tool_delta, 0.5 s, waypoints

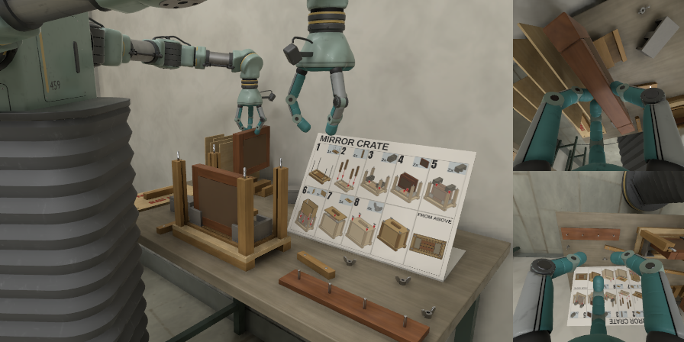R 114 100 675, 0 100 0, -30 0 95, 41, tips 0 -28 146, 25 14 146, -25 14 147. L -23 231 1422, 0 100 0, 83 0 -56, 22, tips 0 27 146, 10 -11 142, -10 -11 142. Base. Camera 1261, 0 26 97, 100 1 0

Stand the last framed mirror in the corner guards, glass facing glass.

R500500500t500500500i500500500m500500500 L413549378500499454483t500479492i493511494m509511493 B500500500
